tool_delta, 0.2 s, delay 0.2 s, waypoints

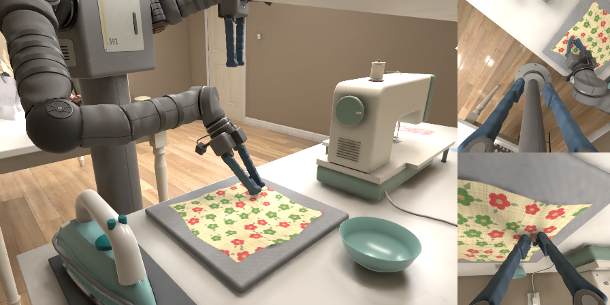R 64 347 712, 52 83 -21, 38 0 93, 15. L 18 48 917, 0 100 0, -37 0 -93, 38. Camera 386, 0 34 94, 100 1 0

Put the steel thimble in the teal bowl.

R500500500500500500485
